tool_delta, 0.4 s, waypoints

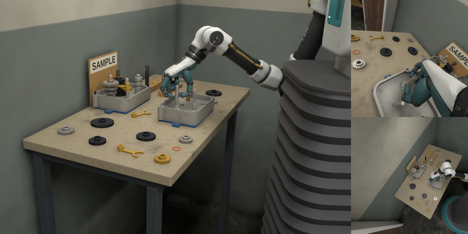R 18 391 1177, 3 99 -16, -98 -1 -19, 14, tips 19 26 107, 18 66 109, 6 44 63, -10 43 56, -22 42 51. Base. Camera 1261, 1 36 93, 100 -4 0

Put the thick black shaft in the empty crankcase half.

R511500434500500500497t498502499i499500499m500499511r500496508l501497508 B500500500
